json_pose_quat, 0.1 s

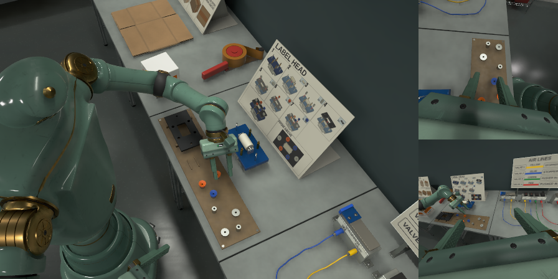R 416 -321 1262, 64 65 -41, 73 -68 5, 110. L 498 71 976, 16 -55 -82, -96 -27 0, 38. Base. Camera 473 -530 2000, -2 58 -81, 100 3 0
{"right": {"position": [0.416, -0.321, 1.262], "rotation": [0.195, -0.764, -0.346, -0.508], "gripper": 0.110}, "left": {"position": [0.498, 0.071, 0.976], "rotation": [0.181, 0.758, -0.578, 0.241], "gripper": 0.038}, "base": [0.000, 0.000, 0.000]}

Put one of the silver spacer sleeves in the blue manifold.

{"left": {"position": [0.480, 0.035, 0.945], "rotation": [0.190, 0.745, -0.594, 0.239]}}
